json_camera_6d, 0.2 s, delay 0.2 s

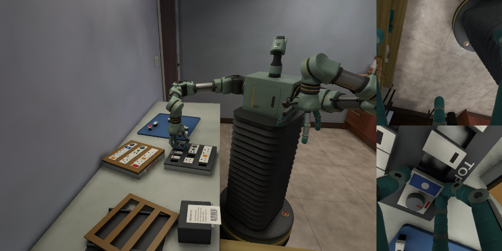R -62 118 1162, 3 91 41, -97 -7 23, 28, tips 0 -48 148, 6 7 145, -6 7 145. L 433 17 800, 1 90 43, -70 -30 65, 142, tips 0 82 147, 71 -41 147, -71 -41 147. Base. Camera 658, -1 -90 -43
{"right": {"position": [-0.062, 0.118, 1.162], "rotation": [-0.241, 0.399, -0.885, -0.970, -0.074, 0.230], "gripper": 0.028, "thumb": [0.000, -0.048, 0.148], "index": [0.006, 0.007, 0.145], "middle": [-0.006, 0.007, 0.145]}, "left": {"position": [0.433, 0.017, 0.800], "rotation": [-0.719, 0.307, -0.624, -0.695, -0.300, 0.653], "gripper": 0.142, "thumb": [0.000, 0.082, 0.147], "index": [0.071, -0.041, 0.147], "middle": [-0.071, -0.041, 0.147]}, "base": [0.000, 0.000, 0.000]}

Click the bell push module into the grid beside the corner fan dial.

{"right": {"position": [-0.063, 0.117, 1.161], "rotation": [-0.241, 0.402, -0.883, -0.970, -0.077, 0.229], "gripper": 0.019, "thumb": [0.000, -0.052, 0.148], "index": [0.009, 0.008, 0.144], "middle": [-0.009, 0.008, 0.144]}, "left": {"position": [0.433, 0.017, 0.800], "rotation": [-0.719, 0.307, -0.624, -0.695, -0.300, 0.653], "gripper": 0.142, "thumb": [0.000, 0.082, 0.147], "index": [0.071, -0.041, 0.147], "middle": [-0.071, -0.041, 0.147]}, "base": [0.000, 0.000, 0.000]}
